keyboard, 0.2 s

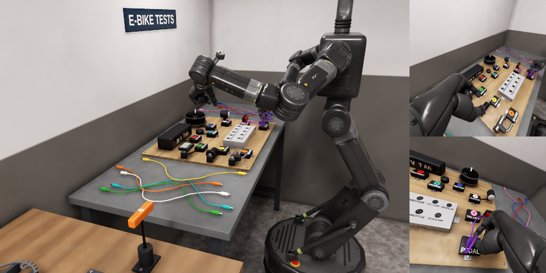R 312 520 1669, -16 96 -22, -79 1 62, 0, tips 15 38 124, 16 54 126, 7 44 68, -10 40 61, -21 40 55. L 19 308 1195, 45 82 35, 63 -1 -78, 10, tips 15 -29 125, 15 -64 126, 6 -44 74, -10 -40 66, -21 -39 60. Base. Camera 1421, -1 35 94, 100 2 0

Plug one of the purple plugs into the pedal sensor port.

R> f2 thumb 0 -3 1 index -1 2 1 ring 0 1 -1 little 0 0 -1
